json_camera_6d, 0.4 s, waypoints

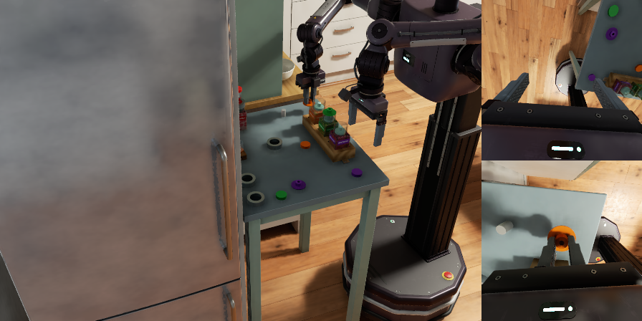R 277 -245 2187, 3 80 60, 88 -31 37, 21. L 348 -83 1522, 3 80 60, -42 -54 73, 110. Base. Camera 2058, -3 -80 -60
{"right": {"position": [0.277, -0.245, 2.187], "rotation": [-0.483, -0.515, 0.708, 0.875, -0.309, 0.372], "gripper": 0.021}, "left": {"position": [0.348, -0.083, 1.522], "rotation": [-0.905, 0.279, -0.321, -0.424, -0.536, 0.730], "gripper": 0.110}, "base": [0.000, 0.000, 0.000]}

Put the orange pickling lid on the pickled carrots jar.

{"right": {"position": [0.183, -0.258, 2.102], "rotation": [-0.839, -0.304, 0.452, 0.544, -0.518, 0.661], "gripper": 0.000}, "left": {"position": [0.346, -0.082, 1.522], "rotation": [-0.905, 0.280, -0.320, -0.424, -0.537, 0.729], "gripper": 0.110}, "base": [0.000, 0.000, 0.000]}
